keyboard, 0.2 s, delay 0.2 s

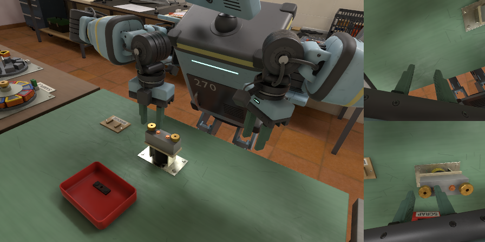R -63 382 538, -1 100 -2, 91 0 -42, 39. L 190 339 429, -2 100 1, -37 -1 93, 39. Base. Camera 502, 3 57 82, 100 -6 0

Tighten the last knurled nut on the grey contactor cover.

R> a24 r9 w24 q6
